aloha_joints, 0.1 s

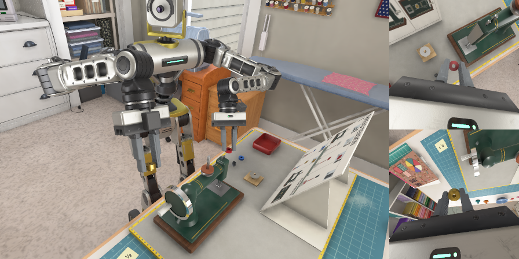R joints 104 50 -83 80 -102 88 -161, 585 -332 1159, 44 -9 -89, -12 98 -16, 27. L joints 78 26 -80 110 -126 79 57, 481 6 1007, 48 -24 -84, -44 -90 1, 23. Torso joints 446. Base. Camera 967 -491 1519, -68 49 -55, 55 83 6
[1.357, 0.459, -1.391, 1.917, -2.195, 1.384, 0.988, 0.21, 1.810, 0.874, -1.449, 1.393, -1.780, 1.544, -2.806, 0.24, 0.446, 0.000, 0.000, 0.000]

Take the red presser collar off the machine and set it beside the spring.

[1.264, 0.480, -1.448, 1.912, -2.306, 1.308, 1.000, 0.17, 1.810, 0.874, -1.449, 1.394, -1.780, 1.544, -2.805, 0.16, 0.446, 0.000, 0.000, 0.000]
